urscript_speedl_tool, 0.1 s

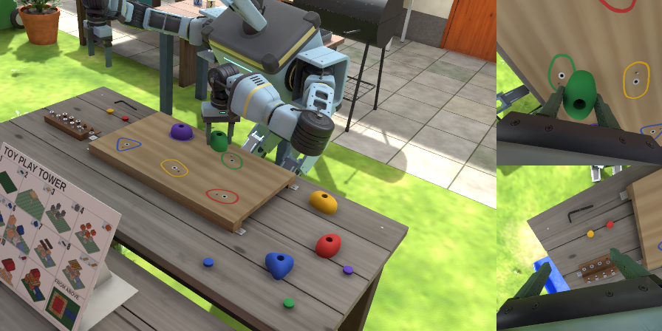R -456 683 1674, 0 100 0, 68 0 -73, 110. L -17 774 1330, 0 100 0, -97 0 -22, 54. Base. Camera 1684, 5 54 84, 100 -9 0

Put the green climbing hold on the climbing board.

speedl(in_tool([0.000, 0.000, 0.000, 0.00, 0.00, 0.00]), a=5) # right
rq_move(0) # right
speedl(in_tool([0.008, -0.072, 0.068, 0.00, 0.00, 0.00]), a=5) # left
rq_move(152) # left
set_base([0.000, 0.000, 0.00])
